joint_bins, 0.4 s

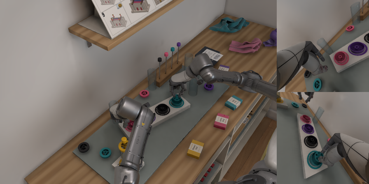R joints 46 42 -30 123 51 -92 34, 625 -150 96, 1 0 -100, 87 50 0, 2, tips 16 37 134, 17 63 135, 7 49 68, -11 46 60. L joints 68 58 -55 112 60 -75 52, 698 182 136, 0 0 -100, -96 28 0, 9, tips 16 -33 134, 17 -68 136, 7 -47 81, -11 -44 71. Torso joints 646. Base. Camera 93 701 1084, 50 -52 -69, -76 -64 -6

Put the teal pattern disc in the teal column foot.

126 128 127 128 126 130 127 0 128 128 127 128 128 128 128 128 128 128 128 128 128 128 128 128 128 128 128 21 128 128 128 128 128 128 128 128 128 128 128 128 128 128 128 128
